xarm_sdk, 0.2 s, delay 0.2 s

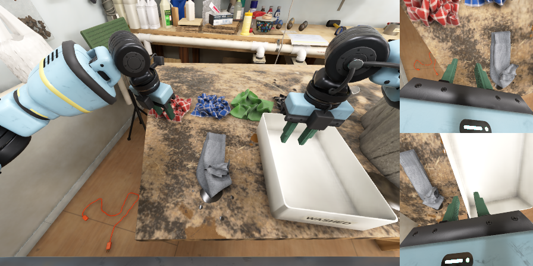R 444 -247 183, 0 0 -100, -17 -99 0, 34. L 568 113 166, 24 -16 -96, -50 -87 2, 40. Base. Head 0 47. Camera 184 0 483, 68 0 -73, 0 -100 0
right.set_servo_cartesian([443.9, -246.7, 182.7, -179.7, 0.1, -9.7])
right.set_gripper_position(265)
left.set_servo_cartesian([568.4, 113.3, 165.6, 178.8, -16.7, -29.5])
left.set_gripper_position(313)
base.move(0.0, 0.0, 0.0)
head.move(0.0, 47.0)

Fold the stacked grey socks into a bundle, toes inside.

right.set_servo_cartesian([443.9, -246.7, 182.6, -179.7, 0.1, -9.7])
left.set_servo_cartesian([573.4, 71.5, 151.0, 179.1, -17.6, -43.6])
base.move(-0.1, 0.0, 0.0)
head.move(0.0, 47.2)
